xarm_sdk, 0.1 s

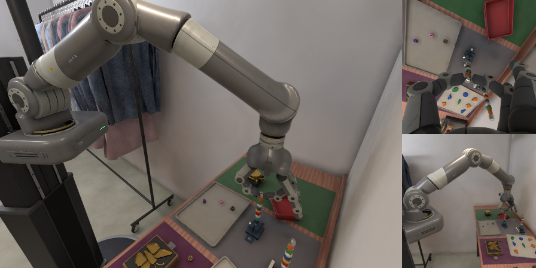R 740 -108 1033, 0 0 -100, 96 -29 0, 14, tips 0 -21 157, 30 96 176, 0 16 160, -30 98 176. Base. Camera 588 -534 1431, -6 90 -42, 100 6 0
arm.set_servo_cartesian([740.2, -107.7, 1032.8, 179.8, 0.1, 72.9])
arm.set_gripper_position(80)
arm.move_thumb(0.0, -21.4, 157.2)
arm.move_index(30.3, 96.2, 175.8)
arm.move_middle(0.0, 16.2, 159.6)
arm.move_ring(-30.3, 98.0, 175.7)
base.move(0.0, 0.0, 0.0)

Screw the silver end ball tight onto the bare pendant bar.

arm.set_servo_cartesian([739.7, -107.8, 1031.1, 180.0, 0.0, 99.1])
arm.set_gripper_position(122)
arm.move_thumb(0.0, -24.6, 157.3)
arm.move_index(30.3, 112.2, 166.7)
arm.move_middle(0.0, 20.3, 159.5)
arm.move_ring(-30.3, 113.5, 165.7)
base.move(-0.1, 0.0, 0.0)
